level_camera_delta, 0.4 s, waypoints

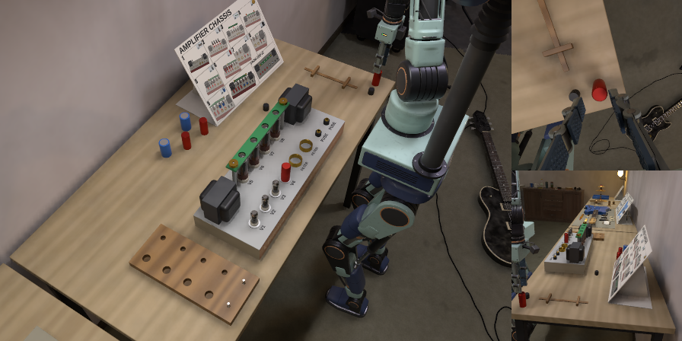R 442 1119 1359, 0 100 0, 53 0 85, 42. Base. Camera 2040, 0 79 62, 100 0 0

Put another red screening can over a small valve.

R500550506500500500509
